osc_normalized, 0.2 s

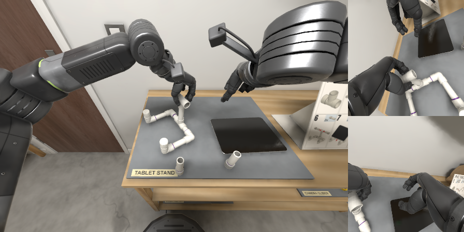R 480 -168 202, 30 12 -95, 83 -53 19, 39, tips 15 20 124, 23 74 125, 7 74 125, -10 40 66, -21 39 60. L 506 -31 147, 3 2 -100, -53 85 0, 17, tips 15 -30 124, 24 -61 125, 6 -63 126, -10 -43 56, -22 -42 51. Base. Head 0 35. Camera 169 -1 409, 71 0 -71, 0 -100 0

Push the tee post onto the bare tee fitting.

[0.000, 0.000, 0.000, 0.000, 0.000, 0.000, 0.18, 0.000, 0.000, 0.000, 0.000, 0.000, 0.000, 0.000, 0.000, 0.000, 0.000, 0.000, 0.000, 0.000, 0.000, 0.000, 0.000, 0.000, 0.000, 0.000, 0.000, 0.000, 0.96, 0.000, 0.000, 0.000, 0.000, 0.000, 0.000, 0.000, 0.000, 0.000, 0.000, 0.000, 0.000, 0.000, 0.000, 0.000, 0.000, 0.000, 0.000, 0.000, 0.000]
